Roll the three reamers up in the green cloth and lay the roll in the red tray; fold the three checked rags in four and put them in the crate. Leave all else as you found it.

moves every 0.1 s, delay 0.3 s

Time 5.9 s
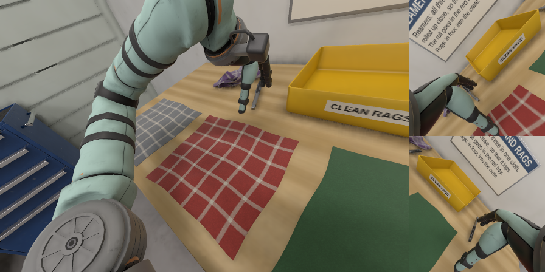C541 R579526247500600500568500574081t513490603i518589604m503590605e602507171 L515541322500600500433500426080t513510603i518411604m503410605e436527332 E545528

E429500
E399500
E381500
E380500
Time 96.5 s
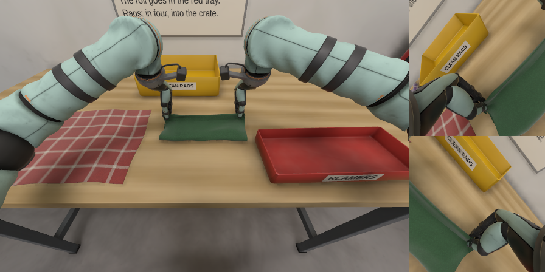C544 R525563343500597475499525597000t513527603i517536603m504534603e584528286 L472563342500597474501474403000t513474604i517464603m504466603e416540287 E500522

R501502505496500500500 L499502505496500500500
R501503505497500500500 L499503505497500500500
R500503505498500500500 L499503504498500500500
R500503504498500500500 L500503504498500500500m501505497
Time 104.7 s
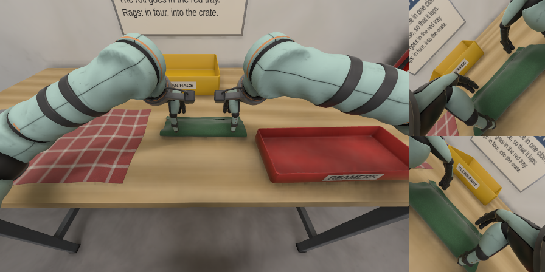C544 R517561334493600501490498600068t512499605i518579605m503580605e592529283 L482561334507600501492502400068t513501604i518421605m504421605e411545285 E500522

R499500498t500502500i500498500m500497500 L500500498t500498500i500502500m500502500
R499503498t500503500m500499500 L501503498t500494500
R499505497t500511501i500493501m500496500 L501505498t500498500
R499505497t500501500i500499500m500499500 L501505497i500501500
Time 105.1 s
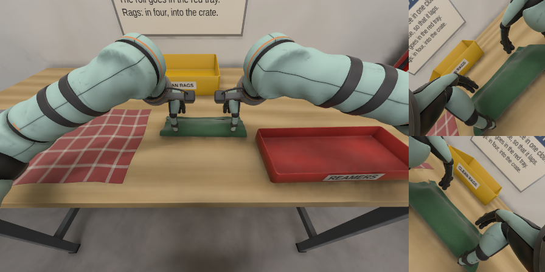C544 R517562334493600501490498600068t512499605i518579605m503580605e592529282 L482561334507600501492501400068t513501604i518421605m504421605e411545285 E500522

R499505498t500506500i500495500m500497500 L501505497
R500505498t500496499i500503499m500501500 L500506498
R500506498m500501500 L500506499
R500506499i500503500 L500506499
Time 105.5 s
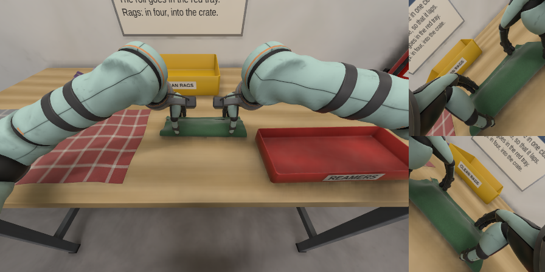C544 R517564333493600501490498600058t513505605i518575606m503577605e592530283 L482564333507600501492502400063t513498604i518422605m504423605e411547285 E500522

R500506499 L500506499e502511500
R500505499 L500506499
R500504499 L500504499
R500503499 L500502498
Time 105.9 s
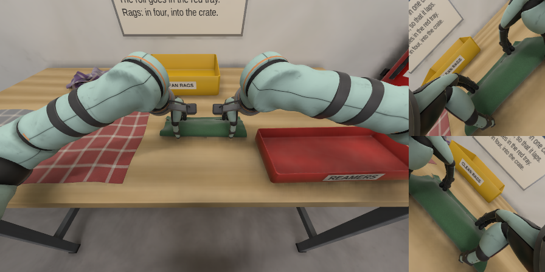C544 R517568333493600501490498600063t512502604i518577605m503577605e592532283 L482568333507600501492501400063t513498604i518423605m504423605e411549285 E500522

L500501498
hold
hold
hold
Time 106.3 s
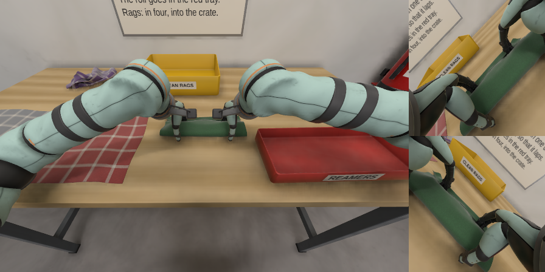C544 R516570333493600501490498600063t512502604i518577606m503577605e592534283 L482570333507600501492502400063t513498604i518423605m504423605e411551284 E500522

Rt500506500i500496500m500495500 Lt500494500i500505500m500505500
hold
Rt500506500i500496500m500495500 Lt500494500i500505500m500505500
Rt500505500i500496500m500495500 Lt500495500i500505500m500505500
Rt500505500i500496500m500495500 Lt500495500i500505500m500505500
Ri500496500m500495500 Li500505500
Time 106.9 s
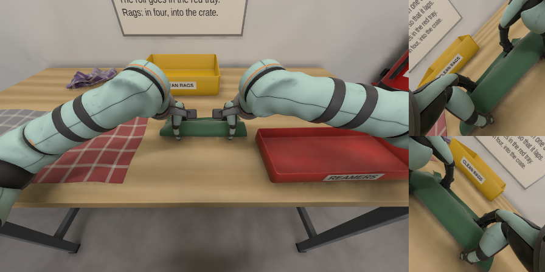C544 R516570333493600501490498600056t513506604i518574605m503574605e592534283 L482570333507600501492502400055t513494604i518426605m504426605e411551284 E500522

Rt500505500i500495500m500495500 Lt500495500i500505500m500505500
Rt500501500m500495500 Li500505500
Rm500495500 Li500505500
Rt500501500i500495500m500495500 Lt500499500i500505500m500505500
